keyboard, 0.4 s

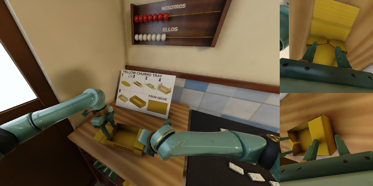R 27 425 263, -23 83 51, 87 41 -27, 46. L -158 428 333, 21 98 -5, 29 -1 96, 50. Base. Camera 1244, 0 51 86, 100 0 0

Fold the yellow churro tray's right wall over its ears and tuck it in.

R> a4 f1 w1 l1 x1
